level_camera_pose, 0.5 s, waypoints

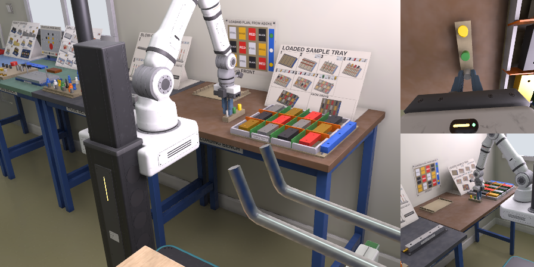R 82 630 1684, 0 100 0, 78 0 -63, 17. Base. Camera 673, -2 40 92, 100 6 0
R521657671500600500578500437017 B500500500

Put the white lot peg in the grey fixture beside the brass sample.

R522651670500600500577500436000 B501500500
